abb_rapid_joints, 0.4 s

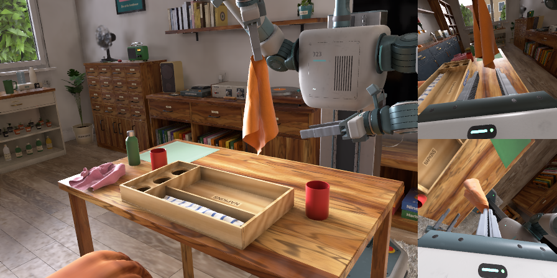R joints 139 16 -125 89 -25 98 106, 475 -100 396, -42 -9 -90, -72 -57 39, 2. L joints 68 62 -85 124 142 -28 -74, 470 71 173, 0 -97 -26, -100 0 0, 50. Torso joints 603. Base. Camera 1415 495 460, -73 -63 -28, -64 77 -6
T_ROB_R: MoveAbsJ [139.3,15.9,-125.3,89.1,-25.5,98.0,106.2], vmax, fine, tool0;
T_ROB_R: g_MoveTo 1.8;
T_ROB_L: MoveAbsJ [68.2,61.9,-84.8,124.3,142.3,-27.9,-74.1], vmax, fine, tool0;
T_ROB_L: g_MoveTo 50.0;
Set_torso [602.8];
Set_base [0.0,0.0,0.0];

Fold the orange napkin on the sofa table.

T_ROB_R: MoveAbsJ [139.9,16.4,-126.3,89.3,-25.1,97.4,108.3], vmax, fine, tool0;
T_ROB_R: g_MoveTo 0.0;
T_ROB_L: MoveAbsJ [69.6,61.4,-86.2,124.9,140.8,-26.4,-72.1], vmax, fine, tool0;
T_ROB_L: g_MoveTo 43.9;
Set_base [0.0,-0.2,0.0];
